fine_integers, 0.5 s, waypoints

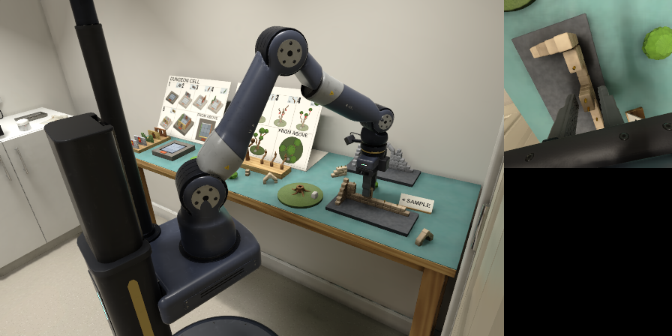R 521 -169 61, -1 0 -100, 97 23 -1, 30. Base. Camera -256 -647 598, 53 72 -46, 78 -62 -7
52077,-16857,6133,-19526,-24579,87,2986,0,0,0

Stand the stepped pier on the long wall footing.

52647,-15771,9563,-18906,-25125,-8,2981,2,-2,2
